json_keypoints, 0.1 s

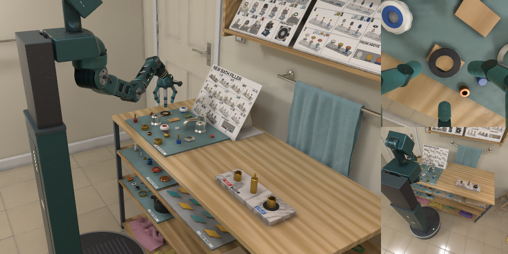R 579 352 84, 0 0 -100, -100 -7 0, 67, tips 0 -41 153, 36 21 152, -36 21 153. Base. Camera -353 -1487 899, 46 78 -42, 86 -51 1
{"arm": {"points": [579.5, 352.0, 204.3, 622.5, 354.8, 84.2, 535.9, 348.5, 84.4], "thumb": [0.0, -41.4, 152.7], "index": [36.0, 20.8, 152.3], "middle": [-36.5, 21.1, 152.6]}, "base": [0.0, 0.0, 0.000]}

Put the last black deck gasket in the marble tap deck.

{"arm": {"points": [579.3, 352.0, 198.4, 622.5, 354.2, 78.3, 535.5, 349.2, 78.5], "thumb": [0.0, -40.9, 152.7], "index": [36.0, 20.5, 152.3], "middle": [-36.6, 21.2, 152.6]}}
